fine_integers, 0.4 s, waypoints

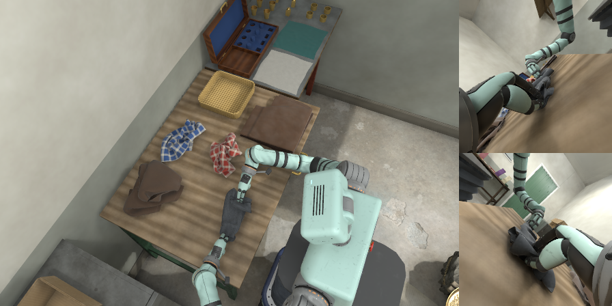R 442 -103 818, 0 51 -86, 1 86 51, 6, tips 12 26 104, 17 44 106, 7 45 105. L 424 83 813, 8 -57 -82, -11 81 -58, 0, tips 13 -36 103, 18 -46 106, 4 -45 105. Base. Camera 185 371 2148, 26 -43 -86, -89 -45 -5
44233,-10293,81836,-107,-30264,-8346,572,1161,2646,10399,1687,4433,10551,652,4522,10541,42395,8299,81324,-1938,29486,-9363,0,1297,-3619,10279,1803,-4585,10553,368,-4529,10507,0,0,0

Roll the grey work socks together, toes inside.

44239,-10191,81759,-45,-30401,-7897,0,1689,5911,8848,1561,2123,9352,380,3225,9946,42434,8279,81148,-1944,29498,-9352,74,1305,-3126,10437,1740,-4472,10464,366,-4520,10509,-8,20,4
